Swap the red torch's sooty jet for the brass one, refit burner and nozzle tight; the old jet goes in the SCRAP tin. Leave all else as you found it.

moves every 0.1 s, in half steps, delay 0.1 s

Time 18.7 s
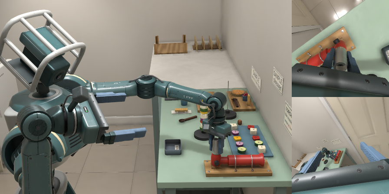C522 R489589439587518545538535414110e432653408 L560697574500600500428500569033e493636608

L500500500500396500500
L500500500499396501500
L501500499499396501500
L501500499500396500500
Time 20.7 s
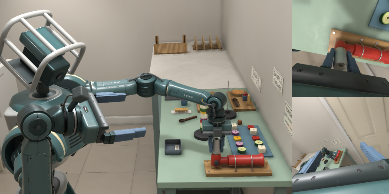C522 R489589439587518545538535414110e432653408 L560697574500600501600500504032e493633607

L501500499499404499500
L501500499499440499500
L501500499500478500500
hold
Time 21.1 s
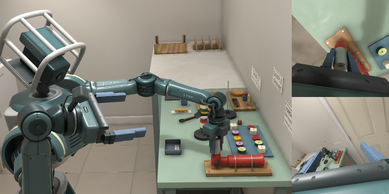C522 R489589439587518545537535414110e432653408 L560697574500600500577500563032e493633607

hold
L501500499500504500510
L501500499500516500509
L501500499500554500500
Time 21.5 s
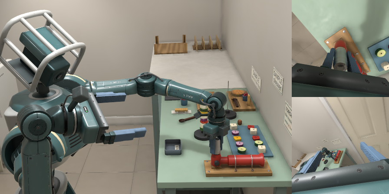C522 R489589439587518545537535414110e432653408 L560697574500600500577500564033e493633607

L499502501500590500500
L499500501500606500500
L500500503500610500500
L501500501500610500500
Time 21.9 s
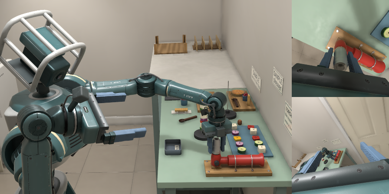C522 R489589439587518545537535414110e432653408 L560697573500600500599500512041e493634607

L500500500500610500500
L501500499499610499500
L500500500499610499500
L500500500501610499500
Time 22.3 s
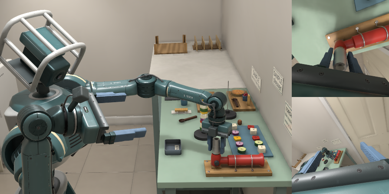C522 R489589439587518545537535414110e432653408 L560697573500600500576500435041e493634607

L500500500501610499500
L500500500500610500500
L500500500500610500500
L500502500500610500500
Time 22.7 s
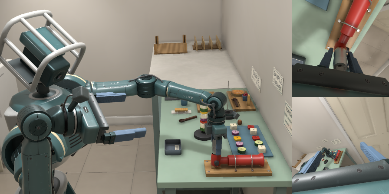C522 R489589439587518545537535414110e432653408 L560697574500600500502500400041e493635608

L500500500500610500500
L500500500500610500500
L500500500500610500500
L500500500499610499500
